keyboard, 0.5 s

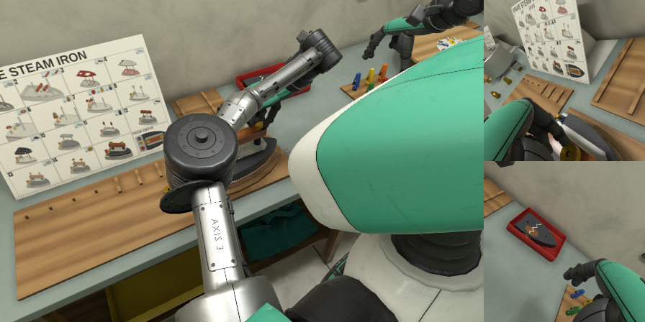R 322 413 653, 0 100 1, -45 -1 89, 96, tips 15 -12 123, 24 106 124, 6 106 125, -10 40 66, -21 39 59. L 27 505 570, -5 100 0, 100 5 -4, 10, tips 16 -29 123, 16 -63 125, 6 -44 70, -10 -40 62, -21 -39 56. Base. Camera 655, -1 75 67, 100 2 0

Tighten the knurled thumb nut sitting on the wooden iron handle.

L> a1 w2 e59 x10 middle 0 0 -4 ring 0 0 -3 little 0 -1 -3
